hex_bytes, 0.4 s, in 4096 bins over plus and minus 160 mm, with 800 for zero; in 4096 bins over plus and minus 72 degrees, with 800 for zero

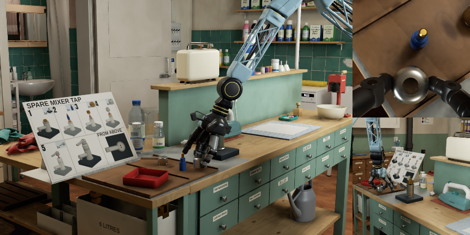R 90 432 1608, -37 93 -7, -27 -3 96, 43, tips 0 -36 175, 30 95 176, 0 31 178, -30 95 176. Camera 482, 0 17 99, 100 0 0

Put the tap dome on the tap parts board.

7D07FE883800800800CF8800800800800800800800800800800800800
